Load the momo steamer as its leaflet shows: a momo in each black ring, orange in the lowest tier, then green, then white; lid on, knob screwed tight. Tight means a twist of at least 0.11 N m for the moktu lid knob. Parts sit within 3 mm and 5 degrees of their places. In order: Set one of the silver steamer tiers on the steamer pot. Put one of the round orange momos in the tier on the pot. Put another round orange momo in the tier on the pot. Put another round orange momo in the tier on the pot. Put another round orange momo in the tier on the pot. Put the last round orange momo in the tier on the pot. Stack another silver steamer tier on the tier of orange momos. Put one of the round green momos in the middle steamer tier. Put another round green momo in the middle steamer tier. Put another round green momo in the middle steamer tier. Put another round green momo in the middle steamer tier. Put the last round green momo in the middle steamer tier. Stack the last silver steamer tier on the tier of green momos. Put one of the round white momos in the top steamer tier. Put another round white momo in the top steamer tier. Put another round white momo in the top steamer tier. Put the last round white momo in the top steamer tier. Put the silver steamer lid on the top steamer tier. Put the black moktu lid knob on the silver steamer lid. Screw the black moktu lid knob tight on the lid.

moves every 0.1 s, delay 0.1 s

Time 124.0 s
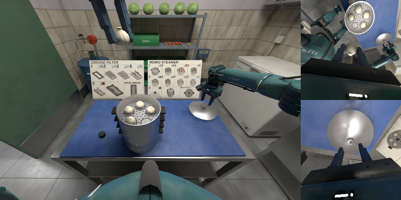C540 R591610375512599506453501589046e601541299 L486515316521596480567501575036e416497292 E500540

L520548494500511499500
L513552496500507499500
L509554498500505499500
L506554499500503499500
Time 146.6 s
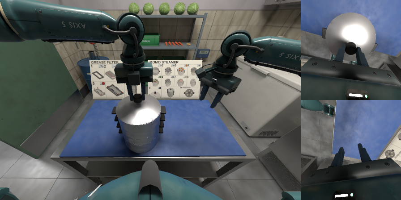C540 R559570328500600500453500588043e617524281 L488563324500600500599500487033e418505298 E500540

L500503500501555500500
L500503500501555501500
L500503500501554501500
L500503500501554501500
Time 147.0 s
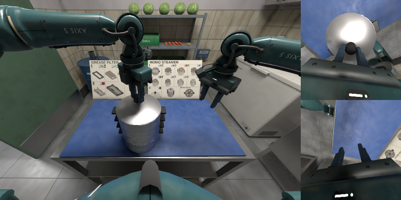C540 R559570328500600500453500588043e617524281 L488563324500600500565500424033e417509299 E500540

L500503500501555501500e500510504
L500503500501555501500
L500503500501555501500
L500503500501555501500
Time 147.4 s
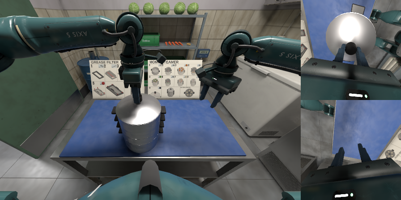C540 R559570328500600500453500588043e617523281 L488563324500600500488500401033e417513301 E500540

L500503499501555500500e500509504
L500503499501554500500
L500503499501555500500
L500503500500555500500
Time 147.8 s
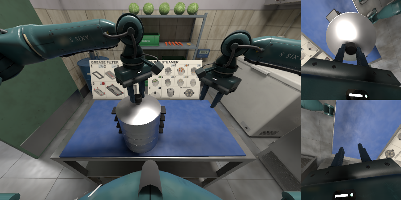C540 R559570328500600500453500588043e617523281 L488563324500600500419500442033e417518303 E500540

L500503500500554500500
L500503500500555500500e500508502
L500503500500554500500
L500503500501554500500
